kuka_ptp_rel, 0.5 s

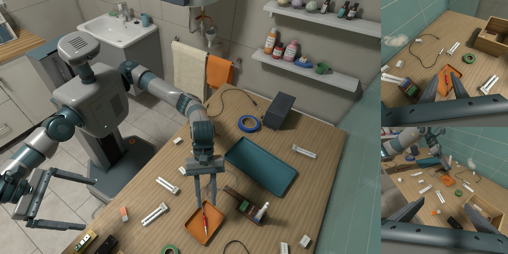R joints 30 83 19 123 -71 85 8, 466 -412 238, 62 43 -65, 57 -82 -1, 128. L joints 88 -7 -51 58 -117 85 3, 774 -190 145, 35 -47 -81, -80 -60 0, 39. Torso joints 460. Base. Camera 869 -460 884, -33 56 -76, 86 50 0

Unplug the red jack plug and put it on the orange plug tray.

L: PTP_REL {A1 1.78, A2 0.26, A3 0.48, A4 -0.24, A5 1.13, A6 1.26, A7 0.16}
